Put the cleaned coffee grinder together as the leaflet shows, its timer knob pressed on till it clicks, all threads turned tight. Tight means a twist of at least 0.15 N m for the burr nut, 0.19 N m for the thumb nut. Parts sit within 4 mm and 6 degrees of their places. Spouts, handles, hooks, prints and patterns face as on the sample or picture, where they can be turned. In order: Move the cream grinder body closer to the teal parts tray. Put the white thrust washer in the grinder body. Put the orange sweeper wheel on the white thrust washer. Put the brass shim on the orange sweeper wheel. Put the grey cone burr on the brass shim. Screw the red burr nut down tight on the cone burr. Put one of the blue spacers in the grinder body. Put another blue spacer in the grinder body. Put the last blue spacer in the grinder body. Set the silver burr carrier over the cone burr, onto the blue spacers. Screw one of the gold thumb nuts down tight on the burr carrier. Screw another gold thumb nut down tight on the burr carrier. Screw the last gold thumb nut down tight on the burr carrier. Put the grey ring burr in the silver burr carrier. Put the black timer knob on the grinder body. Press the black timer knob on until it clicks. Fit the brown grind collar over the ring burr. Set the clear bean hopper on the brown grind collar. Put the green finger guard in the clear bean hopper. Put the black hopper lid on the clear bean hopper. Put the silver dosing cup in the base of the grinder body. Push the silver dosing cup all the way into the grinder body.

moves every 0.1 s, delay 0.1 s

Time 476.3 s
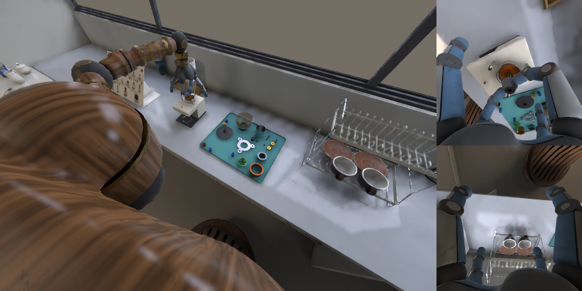C555 R644584229500600500470500595195t500390679i609500679m500609679r391500679e638542129 L452641451500600500521500598029t500524663i616500677m501476663r384500677e393567365

L500503499
L499504499
L499505498
L500504498
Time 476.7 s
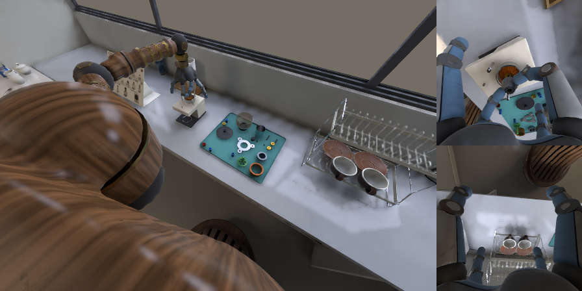C555 R644584229500600500470500595195t500390679i609500679m500609679r391500679e638542129 L452644451500600500521500598029t500524663i616500677m501476663r384500677e393568365

L500504499
L500504499
L500504498
L500503498
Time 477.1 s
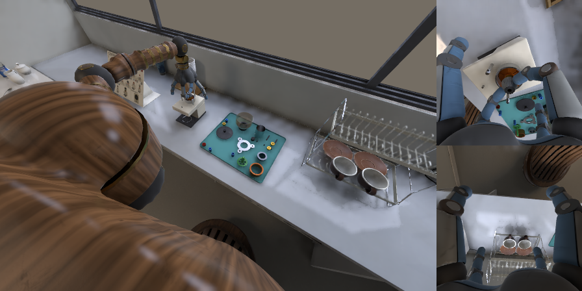C555 R644584229500600500470500595195t500390679i609500679m500609679r391500679e638542129 L452646451500600500521500598029t500524663i616500677m501476663r384500677e393569365

L500504499
L500504499
L500504499
L500503499e503499502
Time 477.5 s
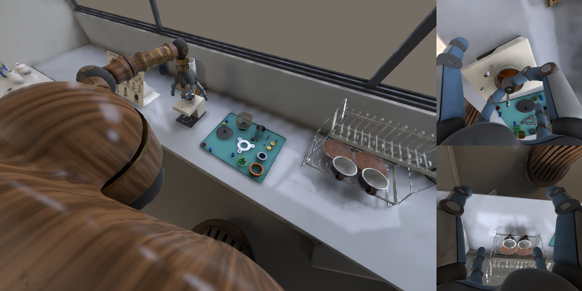C555 R644584229500600500470500595195t500390679i609500679m500609679r391500679e638542129 L452648451500600500521500598029t500524663i616500677m501476663r384500677e393571365

L500504498m499513491
L500503498
L500504499
L500502499
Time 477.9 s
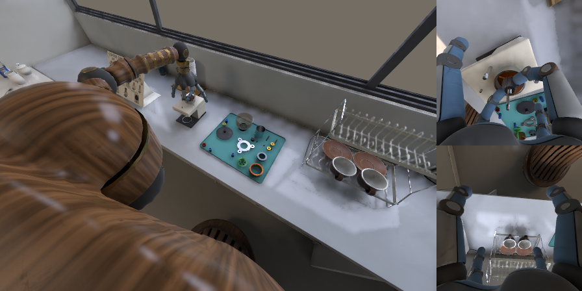C555 R644585229500600500470500595195t500390679i609500679m500609679r391500679e638543129 L452651451500600500521500598029t500524663i616500677m500476663r384500677e394572365

L500499499
hold
L500499499
hold
hold
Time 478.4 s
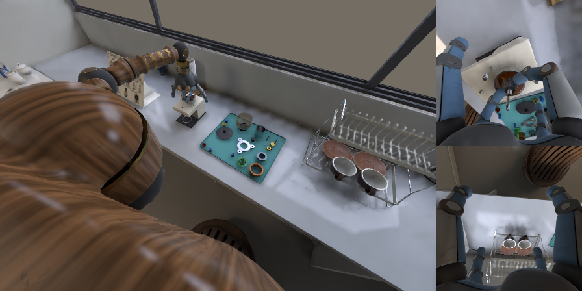C555 R644585229500600500470500595195t500390679i609500679m500609679r391500679e638543129 L452651451500600500521500598029t500524663i616500677m500476663r384500677e394572365

hold
Lt500494496m501510494
Lt500498499m500504498
Lt500501500m500499500
hold
Lt500502500m500498500
hold
L500499498
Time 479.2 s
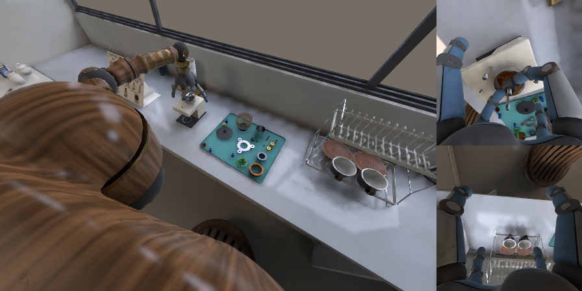C555 R644585229500600500470500595195t500390679i609500679m500609679r391500679e638543129 L452651451500600500521500598033t500526663i616500677m500474663r384500677e394572365

L500495498
L500490499
L499484499i509500496r491500496
L499479499i517500491r483500491
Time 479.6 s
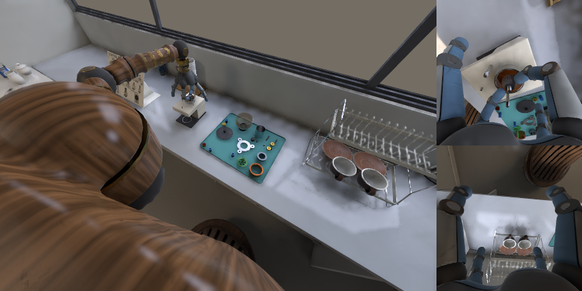C555 R644585229500600500470500595195t500390679i609500679m500609679r391500679e638543129 L452647451500600500521500598034t500527663i618500676m500474663r382500676e393570365

L499475499i517500490r483500490
L500474499i516500489r484500489e501486501
L500480499i514500489r486500490e501487501
L500488499i511500492r490500492
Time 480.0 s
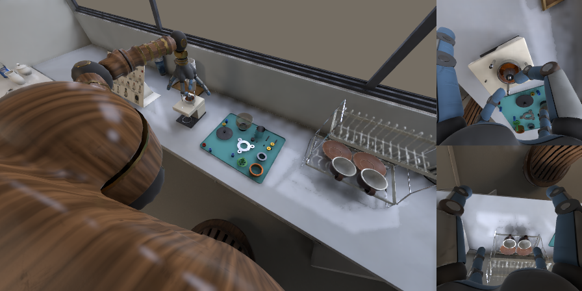C555 R644585229500600500470500595195t500390679i609500679m500609679r391500679e638543129 L452638451500600500521500598034t500527663i639500663m500474663r360500663e393565365

L500495499r494500495
L500497499i503500498
hold
Lr495500496
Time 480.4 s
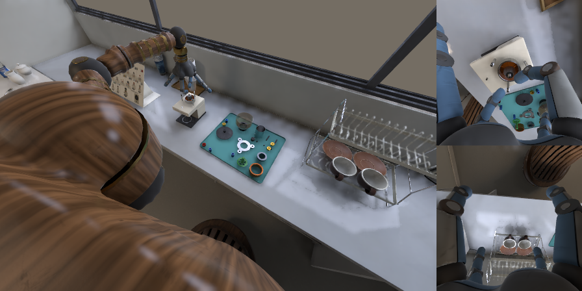C555 R644584229500600500470500595195t500390679i609500679m500609679r391500679e638543129 L452636451500600500521500598034t500527663i646500658m500474663r357500661e393564365

hold
Lr498500498
Lt500502502i499500500m500497502r501500500
Lt500518512i492500506m500481512r509500507
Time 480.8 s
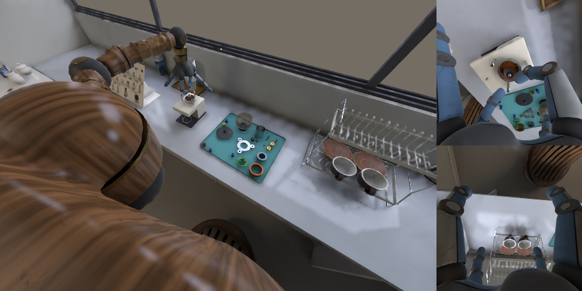C555 R644584229500600500470500595195t500390679i609500679m500609679r391500679e638543129 L452636451500600500521500598035t500527663i644500659m500473663r355500658e393564365

Lt500546519i480500513m500452519r521500514
Lt500563514i474500515m500431514r529500518
Lt500558503i476500511m500438503r526500514
Lt500537496
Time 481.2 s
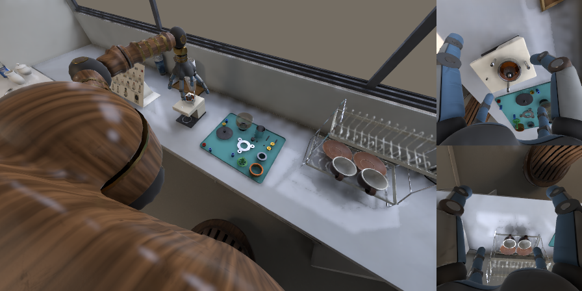C555 R644584229500600500470500595195t500390679i609500679m500609679r391500679e638543129 L452636451500600500521500598169t500593683i616500677m500405683r383500676e393564365

Lm500485496
hold
hold
Lr501500500
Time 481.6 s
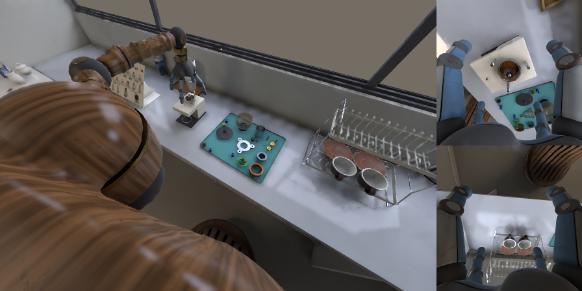C555 R644584229500600500470500595195t500390679i609500679m500609679r391500679e638543129 L452636451500600500521500598195t500610679i610500679m500390679r389500679e393564365

L500496498t500492500i495500500m500505500r506500500
L501491496t500487500i489500500m500511500r511500500
L502488492500496500500t500489500i488500500m500511500r512500500
L505488484500487500500t500492500i489500500m500510500r511500500
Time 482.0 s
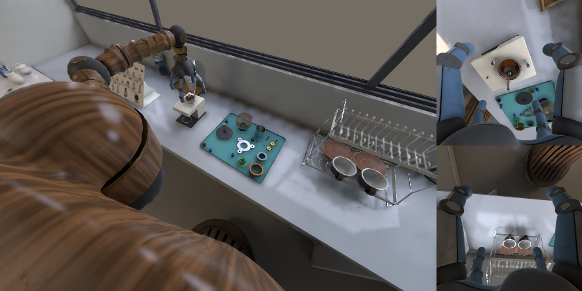C555 R644584229500600500470500595195t500390679i609500679m500609679r391500679e638543129 L453633449500600500518500598178t500598679i599500679m500401679r401500679e392563364

L508492477500478500500t500495500i489500500m500510500r511500500
L509498471500471500500t500496500i489500500m500510500r511500500e489498492
L510503468500466500500t500495500i489500500m500510500r511500500
L511506467500464499500t500493500i489500500m500510500r511500500
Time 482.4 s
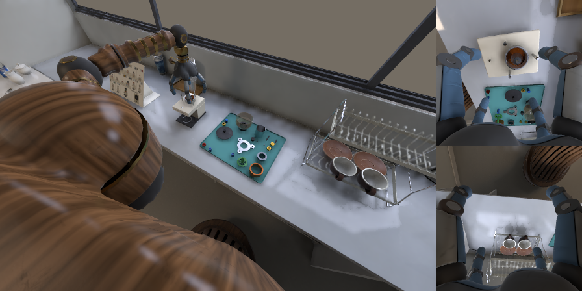C555 R644584229500600500470500595195t500390679i609500679m500609679r391500679e638542129 L457631438499600501476499597159t500591679i586500679m500413679r415500679e386562360

L512508467499464499500t500492500i489500500m500510500r511500500e492507493
L511510468499464499500t500491500i489500500m500511500r511500500e492506493
L511511469499464500500t500491500i488500500m500511500r512500500e494509494
L511512468499464500500t500491500i488500500m500511500r512500500e495511495
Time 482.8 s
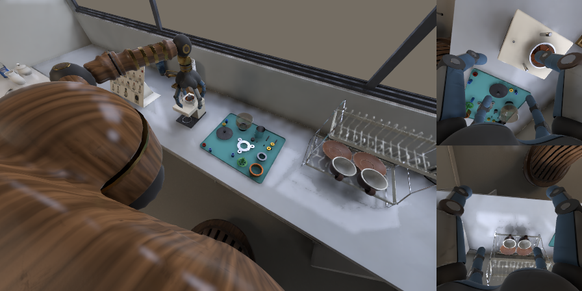C555 R644585230500600500470500595195t500390679i609500679m500609679r391500679e638543129 L462637424500600501428499569134t500580679i572500679m500426679r428500679e382566356

L511511469499465499500t500492500i488500500m500511500r512500500e494508494
L510513468499465499500t500492500i488500500m500512500r512500500
L510510469499464500500t500490500i488500500m500512500r512500500
L510512468499464500500t500488500i488500500m500513500r512500500
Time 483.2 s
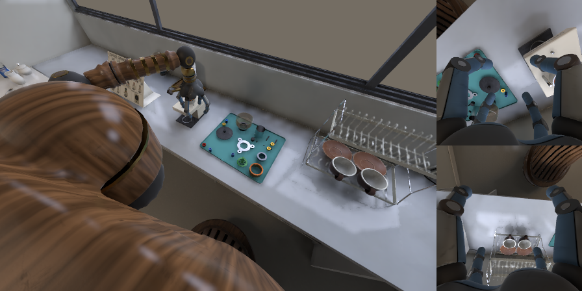C555 R644585230500600500470500595195t500390679i609500679m500609679r391500679e638543129 L467642410500600501402500520109t500569679i557500679m500440679r443500679e379571353

L511512469500464500500t500488500i487500500m500513500r513500500e497511496
L511513470500464499500t500488500i487500500m500513500r513500500e498512496
L510514470499464499500t500488500i487500500m500513500r513500500e499517496
L509517471499464500500t500487500i487500500m500514500r513500500e501520497
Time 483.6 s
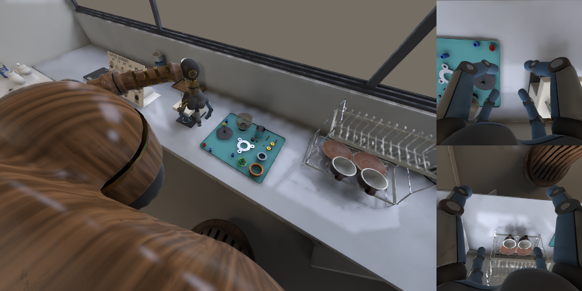C555 R644585230500600500470500595195t500390679i609500679m500609679r391500679e638543130 L472648397500600501406500465077t500553679i541500679m500456680r459500679e378577351

L509519472499464500500t500487500i487500500m500514500r513500500e501523496
L508521474500464499500t500487499i487500499m500514499r513500499e503525495
L507524477500466500500t500487500i493500499m500513499r507500499e502527494
L506525481499469500500t500488500i494500499m500507499r506500499e504526495
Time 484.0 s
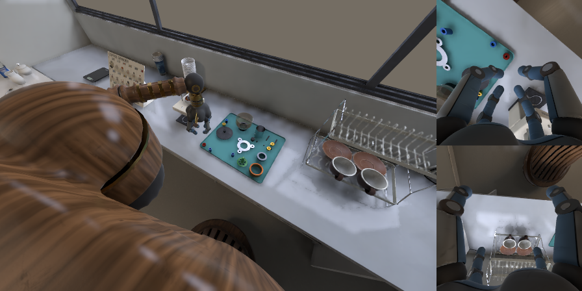C555 R644585230500600500470500595195t500390679i609500679m500609679r391500679e638543130 L476658386500600501438500421043t500535679i527500679m500473679r473500679e378588349

L505526485499476499500t500488500i496500500m500505500r504500500
L503525490500488499500t500499499i496500499m500505499r504500499
L501521494500496500500t500495497i488500495m500511495r512500495
L500514497t500496500i499500500m499500500r501500500
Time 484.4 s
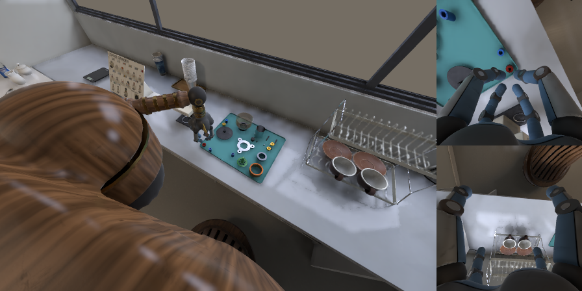C555 R644585230500600500470500595195t500390679i609500679m500609679r391500679e638543130 L477669381500600500458500409027t500527678i521500677m500481677r480500677e379597346

L500507499t500495499i496500498m500505498r504500498
L499502499t500492496i490500494m500511494r510500494
Lt500502501i503500502m500497502r497500502
Lt500499500i499500500m500499500r501500500
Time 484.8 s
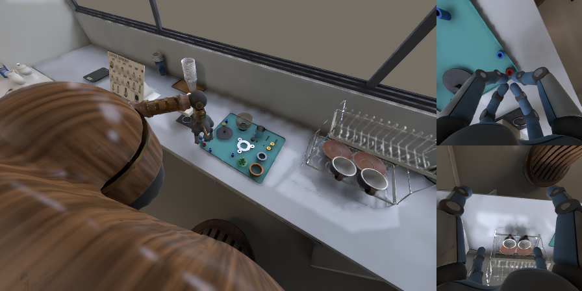C555 R644585230500600500470500595195t500390679i609500679m500609679r391500679e638543130 L477671381500600500458500409013t500520676i514500674m500487675r486500674e379598345

Lt500495498i494500497m500505497r506500497
Lt500501502i506500503m500494503r494500503
Lm500492504
L499500500m500491504
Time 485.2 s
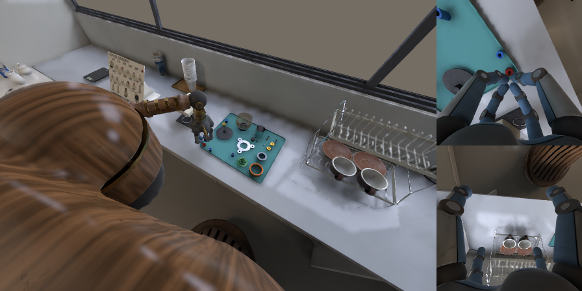C555 R644585230500600500470500595195t500390679i609500679m500609679r391500679e638543130 L477671381500600500458500409017t500520677i517500676m500483677r483500676e379598346

hold
Li501500500
hold
hold
L499505499
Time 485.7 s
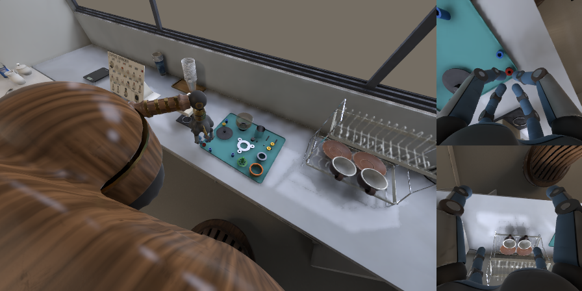C555 R644585230500600500470500595195t500390679i609500679m500609679r391500679e638543130 L477671381500600500458500409026t500523679i523500679m500477679r478500679e379598345

L499510499
L499515500
L499518500
L499516499
